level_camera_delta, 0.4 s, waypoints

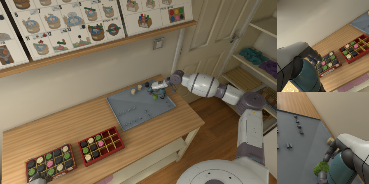R 150 962 812, -4 100 2, -96 -5 29, 15, tips 24 32 133, 26 82 135, 9 54 82. L -307 693 93, 1 100 1, 48 0 -88, 119, tips 21 14 152, 30 -130 154, 6 -130 154. Base. Camera 1024, 1 75 66, 100 -1 0

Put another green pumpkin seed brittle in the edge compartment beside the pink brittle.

R447477435500499499497t500502499i500496499m500500499 L500500499499501501500 B500500500
